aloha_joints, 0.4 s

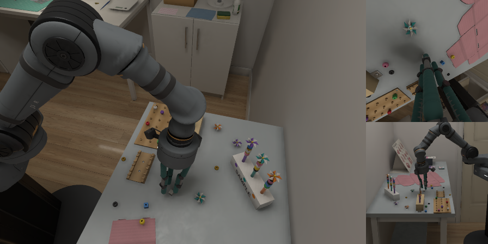R joints 16 -11 41 99 -30 59 -9, 546 -128 44, -18 -18 -97, -1 -98 18, 26. Torso joints 692. Base. Camera 536 -385 647, 12 63 -77, 99 -17 1
[0.283, -0.200, 0.708, 1.734, -0.526, 1.034, -0.163, 0.20, 0.692, 0.000, 0.000, 0.000]

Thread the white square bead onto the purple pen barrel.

[0.177, -0.141, 0.814, 1.579, -0.698, 1.252, 0.381, 0.20, 0.692, 0.000, 0.000, 0.000]
